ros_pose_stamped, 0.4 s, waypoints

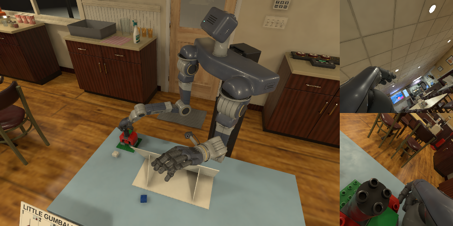R 483 -263 38, -1 -1 -100, 78 -62 -1, 12, tips 18 28 106, 17 66 108, 7 44 74, -10 39 64, -22 39 58. L 467 389 448, 89 24 -37, -36 -9 -93, 96, tips 15 12 123, 21 -106 124, 4 -106 125, -13 -107 122, -28 -104 102. Base. Camera 592 721 955, -32 -72 -61, -92 38 3
right_pose: {position: {x: 0.4833, y: -0.2629, z: 0.0383}, orientation: {x: -0.900, y: -0.436, z: 0.008, w: 0.000}}
right_gripper: {position: 0.0122}
right_thumb: {thumb_x: 0.0176, thumb_y: 0.0277, thumb_z: 0.1063}
right_index: {index_x: 0.0174, index_y: 0.0662, index_z: 0.1080}
right_middle: {middle_x: 0.0067, middle_y: 0.0436, middle_z: 0.0736}
right_ring: {ring_x: -0.0100, ring_y: 0.0394, ring_z: 0.0641}
right_little: {little_x: -0.0220, little_y: 0.0394, little_z: 0.0579}
left_pose: {position: {x: 0.4669, y: 0.3894, z: 0.4484}, orientation: {x: -0.658, y: 0.505, z: -0.339, w: 0.445}}
left_gripper: {position: 0.0960}
left_thumb: {thumb_x: 0.0150, thumb_y: 0.0120, thumb_z: 0.1231}
left_index: {index_x: 0.0211, index_y: -0.1057, index_z: 0.1242}
left_middle: {middle_x: 0.0040, middle_y: -0.1062, middle_z: 0.1253}
left_ring: {ring_x: -0.0125, ring_y: -0.1069, ring_z: 0.1216}
left_little: {little_x: -0.0282, little_y: -0.1044, little_z: 0.1022}
base: {forward: 0.0000, left: 0.0000, turn_left: 0.000}

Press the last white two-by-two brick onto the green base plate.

right_pose: {position: {x: 0.4912, y: -0.2539, z: 0.1305}, orientation: {x: -0.902, y: -0.432, z: 0.006, w: -0.001}}
right_gripper: {position: 0.0129}
right_thumb: {thumb_x: 0.0176, thumb_y: 0.0271, thumb_z: 0.1063}
right_index: {index_x: 0.0174, index_y: 0.0663, index_z: 0.1079}
right_middle: {middle_x: 0.0067, middle_y: 0.0440, middle_z: 0.0742}
right_ring: {ring_x: -0.0100, ring_y: 0.0405, ring_z: 0.0663}
right_little: {little_x: -0.0214, little_y: 0.0394, little_z: 0.0585}
left_pose: {position: {x: 0.4668, y: 0.3894, z: 0.4484}, orientation: {x: -0.658, y: 0.505, z: -0.339, w: 0.445}}
